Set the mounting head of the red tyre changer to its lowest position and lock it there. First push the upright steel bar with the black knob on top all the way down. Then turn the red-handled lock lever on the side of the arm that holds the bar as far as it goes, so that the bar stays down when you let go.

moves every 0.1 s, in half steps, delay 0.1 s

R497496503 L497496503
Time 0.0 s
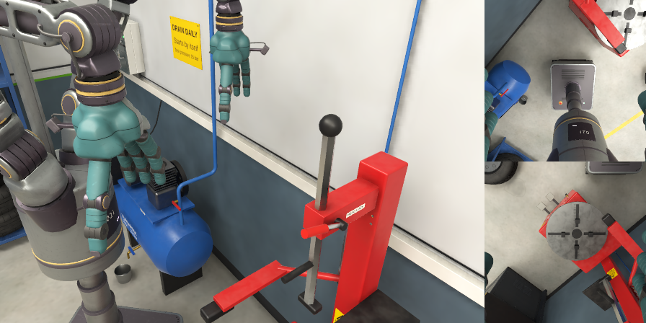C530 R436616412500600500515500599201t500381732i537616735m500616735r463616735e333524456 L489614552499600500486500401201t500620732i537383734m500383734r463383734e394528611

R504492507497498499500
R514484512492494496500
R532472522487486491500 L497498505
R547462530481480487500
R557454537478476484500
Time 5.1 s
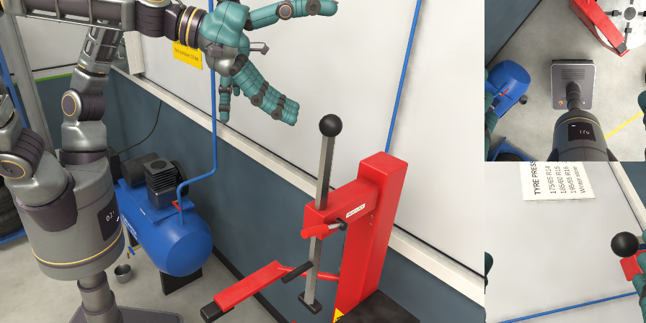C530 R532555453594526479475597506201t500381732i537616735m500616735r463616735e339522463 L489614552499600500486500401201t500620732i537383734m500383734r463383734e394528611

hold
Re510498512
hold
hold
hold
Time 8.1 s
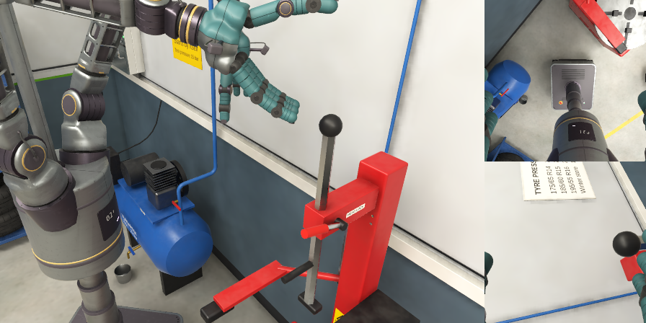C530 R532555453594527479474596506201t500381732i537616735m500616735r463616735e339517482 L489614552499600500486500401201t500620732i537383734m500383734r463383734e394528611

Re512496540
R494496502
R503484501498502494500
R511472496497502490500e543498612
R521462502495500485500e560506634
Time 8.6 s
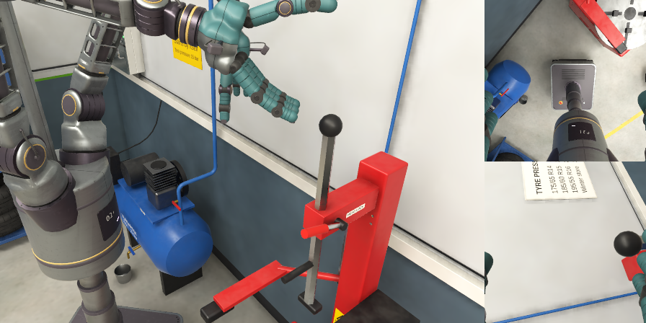C530 R532554452595525479476597506201t500381732i537616735m500616735r463616735e341516492 L489614552499600500486500401201t500620732i537383734m500383734r463383734e394528611

R527458498495502483500e574518630
R530456495494502479500e580526624
R532464494494502479500e587532605
R541480490494502475500e607544603
R546498486494502473500e621556593
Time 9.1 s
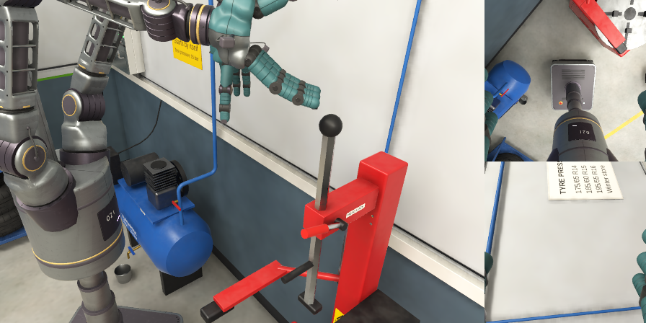C530 R540544452597510479490599502201t500381732i537616735m500616735r463616735e355519518 L489614552499600500486500401201t500620732i537383734m500383734r463383734e394528611

R540524488493502477500e611558575
R527546492496502487500e591552558
R509554495498502494500e566542545
R497550497e547532531
R491554499e540528521
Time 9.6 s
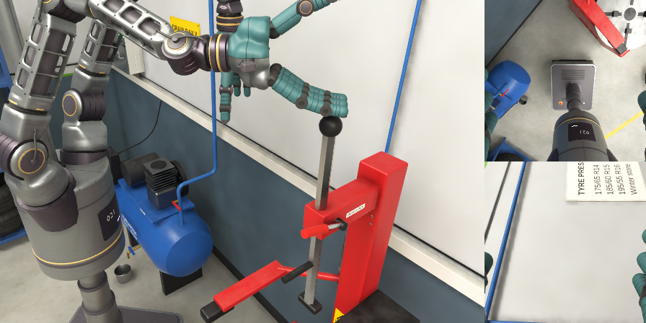C530 R550551449598495478505600499201t500381732i537616735m500616735r463616735e376530533 L490614552499600500486500401201t500620732i537383734m500383734r463383734e393528611

R494562500e541528519
R498582501e551536522
R504610499m500509497r500507497e562546525
R506628498m500514495r500512496e569554527
R508634500m500519493r500517494e573560528
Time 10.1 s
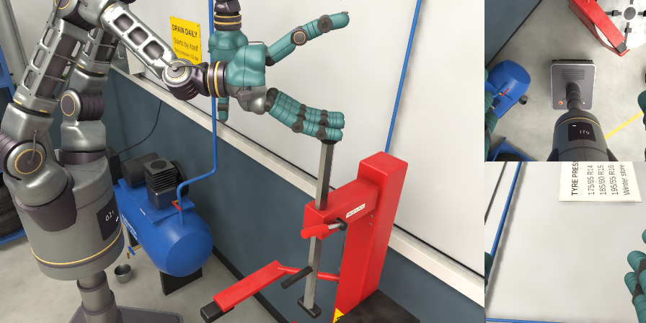C530 R548566449597494478506600499194t500381732i537617735m500603739r463604739e384537539 L488614552500600500486500401201t500620732i537383734m500383734r463383734e394528611

R508634500m500522492r500520493e575564527
R506634500m500525491r500522492e577570525
R506634498m500527490r500524491e578576522
R504632499m500527489r500524490e577578518
R504626499m500527488r500524490e572576516
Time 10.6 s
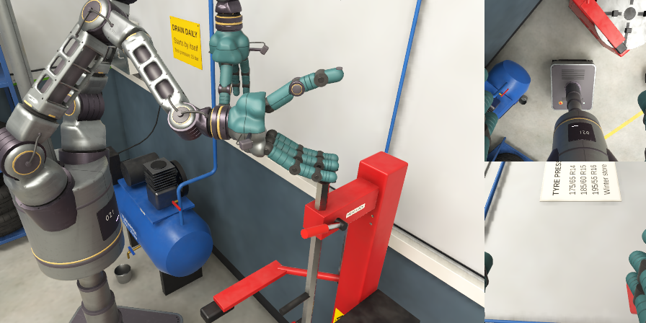C530 R548594449598495478505600500199t500381732i537617735m500608738r463609738e399549544 L489614552499600500486500401201t500620732i537383734m500383734r463383734e394528610

R503614501m500526488r500523490e562572512
R502598499m500524488r500521490e553562509
R500580500m500522489e544552505
R498564501r500515492e535542504
R496556501499500503500m500516492r500511494e528536502
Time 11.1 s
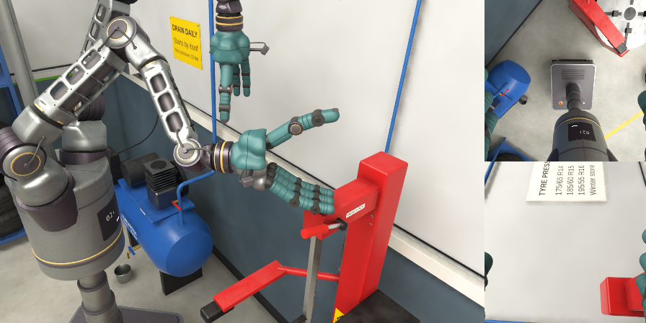C530 R549616449597494478506600499201t500380732i537617735m500621733r463623732e411562546 L489614552499600500486500401201t500620732i537383734m500383734r463383734e394528611

R496540501m500514493r500510495
R498536501r500512495
hold
hold
Rm500523490
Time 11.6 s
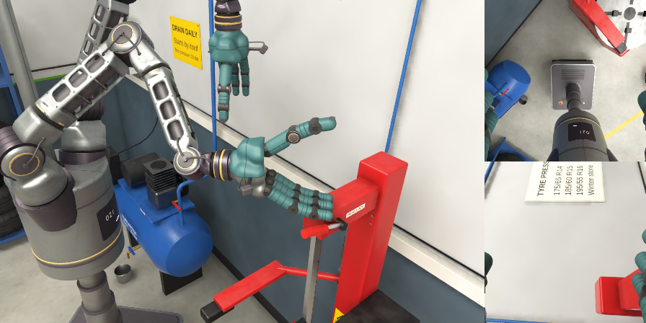C530 R548620449597493478507600499201t500380732i537617735m500613736r463615735e413565546 L489614553500600500486500401201t500620732i537383734m500383734r463383734e394528611

R502520499497500505500
R504504499498500507500m500525489r500518492
R508486500495496512500
R516470499494490521500m500522489
R518458499492486528500
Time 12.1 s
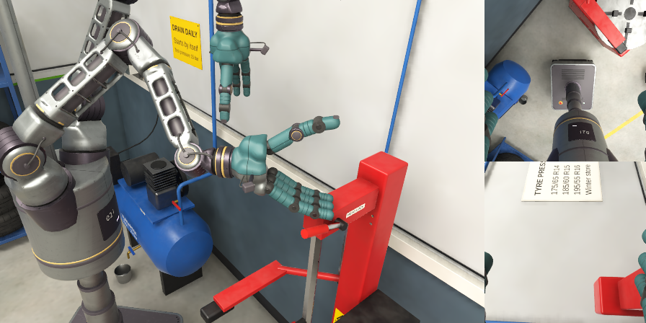C530 R550618449598496479504600499201t500381732i537617735m500621733r463622733e411562546 L489614553499600500486500401201t500620732i537383734m500383734r463383734e394528610

R517448495492484534500m500510495r500505498
R514444491490482536500m500499501r500496502
R512446486490480535500m500485508r500488506
R510458478490480535500m500482508r500487505
R508472472492482534500m500486506r500490504
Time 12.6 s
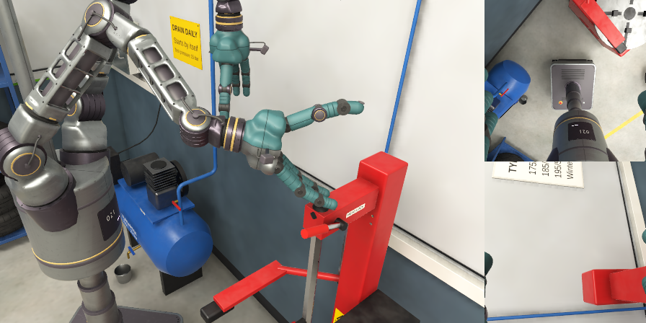C530 R556609448598520492479597490201t500380732i537617735m500631728r463627731e401545531 L489614552499600500486500401201t500620732i537383734m500383734r463383734e393528611

R506488467492482534500m500493503e507490427
R503508468489482533500e531516444
R502524474489482533500e547532456
R503534482490482530500m500499500e555542462
R505540488492484528500
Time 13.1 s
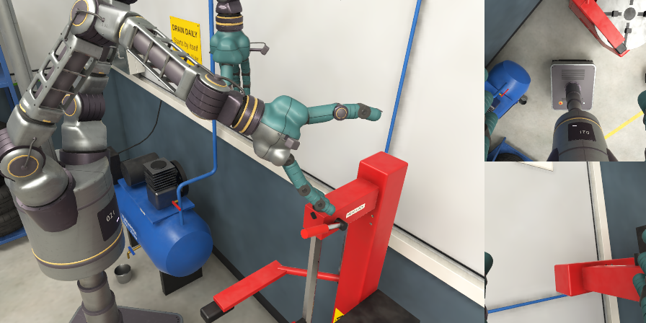C530 R558609441588548504454586477201t500381732i537617735m500617735r463617735e402543514 L489614552499600500486500401201t500620732i537383734m500383734r463383734e393528611

R502544493493486523500
R501546496495490518500
R492544494497494509500
R486546494
R481544493
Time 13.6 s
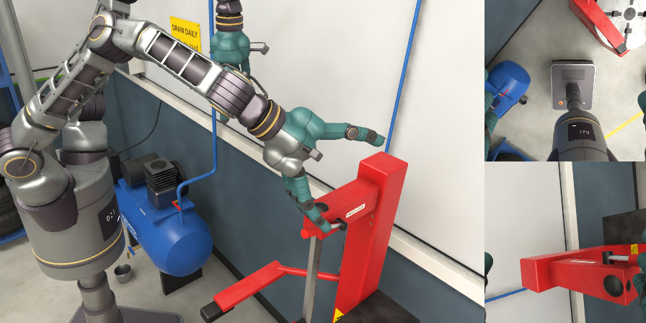C530 R559622439576565509441574467201t500381732i537617735m500616735r463617735e412552509 L489614552499600500486500401201t500620732i537383734m500383734r463383734e393528611

R482550495
R485564498m500507498
R493576504m500511496e525528499
R501580510m500514496e529532499
R507578517m500515495e532536501
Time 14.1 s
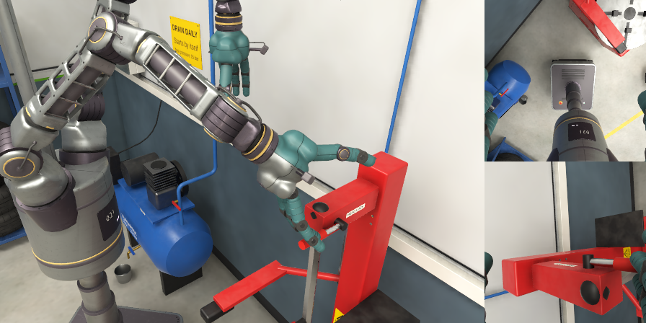C530 R556635437576564509442574465199t500381732i537617735m500608737r463617735e414553508 L489614552499600500486500401201t500620732i537383734m500383734r463383734e393528611

R513572523m500516494
R516564524m500517494
R518554526m500518493
R518546526m500519493r500498501
R518540526m500520492
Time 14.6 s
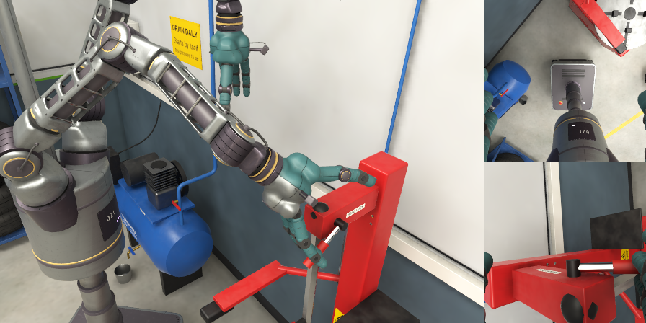C530 R560650440576564507442573465201t500381732i537617735m500610737r463618734e419559510 L489614552499600500486500401201t500620732i537383734m500383734r463383734e393528611

R515532522m500521491r500497501
R508522519m500522491
Rm500523490r500496502
R503520516m500524489r500495502 L500498500
Rm500525489
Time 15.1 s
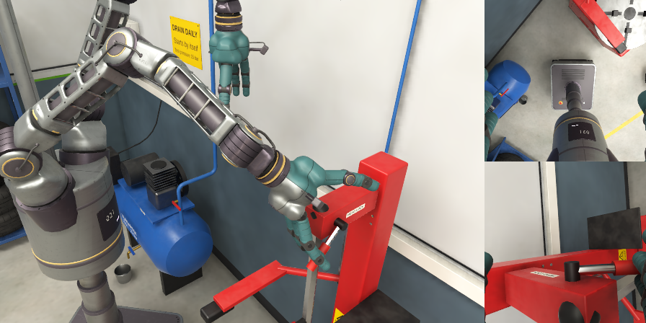C530 R563654442574566507440571464201t500381732i537617735m500611737r463619734e421563511 L489614552499600500486500401201t500620732i537383734m500383734r463383734e394528611

R500518513m500526488r500494502
R492508509m500527488r500494503
R479496500m500528487r500493503
R459474488m500529487
R435452472m500530486r500492503e473462479
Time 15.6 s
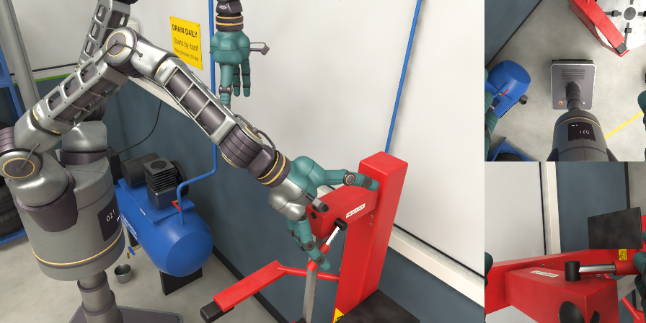C530 R562654442575566508441572464201t500381732i537617735m500612736r463619734e421562511 L489614552499600500486500401201t500620732i537383734m500383734r463383734e394528611

R421430462m500499500r500498501e464456480 L490494503
R414432459m500483508r500503499e464458480
R417442461m500480510e462460480
R420450464m500487506e462462480
R432462471r500502499e469472482
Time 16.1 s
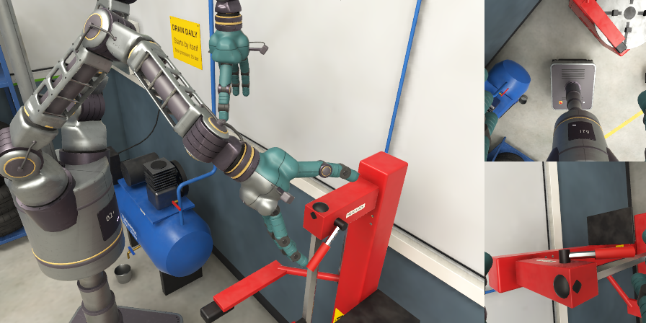C530 R544641433577564509442574466201t500380732i537617735m500623732r463615736e409549507 L488614552499600500486500401201t500620732i537383734m500383734r463383734e393528611

R447472479e479482486
R469482489e495494491
R487488498
hold
hold
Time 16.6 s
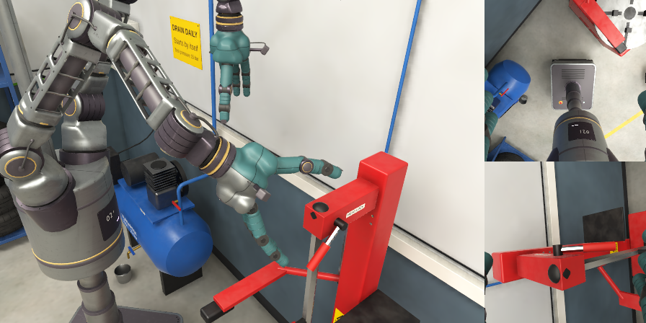C530 R533636428576564509442574467201t500381732i537617735m500618734r463617735e403543505 L489614552499600500486500401201t500620732i537383734m500383734r463383734e394528611

hold
R496494501
R494492502 L496496501
R493490504
hold
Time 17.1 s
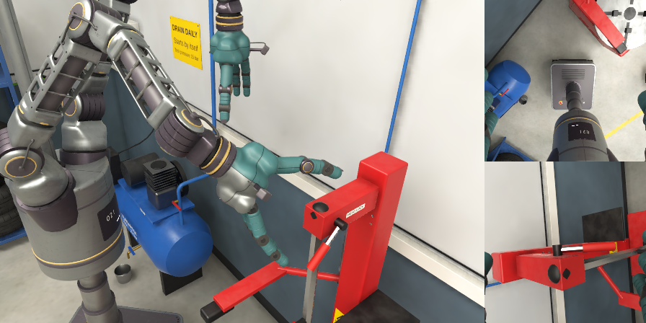C530 R533636428576564509442574467201t500381732i537617735m500618734r463617735e403543505 L489614552499600500486500401201t500620732i537383734m500383734r463383734e393528611

hold
hold
hold
hold
hold
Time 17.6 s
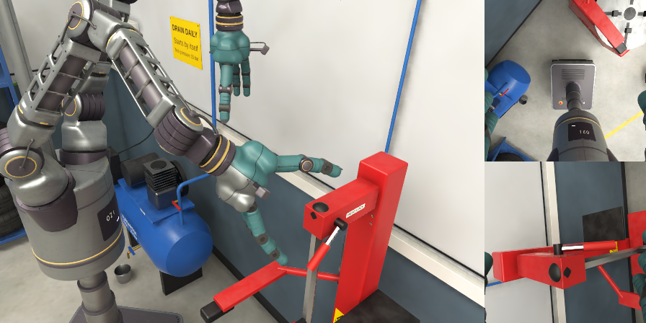C530 R533635429576564509442574467201t500381732i537617735m500618734r463617735e403542505 L489614552499600500486500401201t500620732i537383734m500383734r463383734e394528611

hold
hold
hold
hold
hold
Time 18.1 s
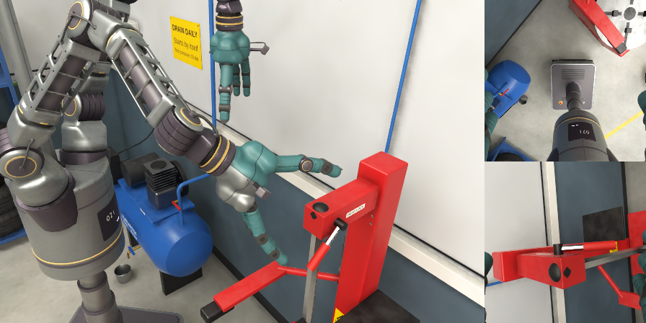C530 R533635429576564509442574467201t500381732i537617735m500618734r463617735e403542505 L489614552499600500486500401201t500620732i537383734m500383734r463383734e394528611

done
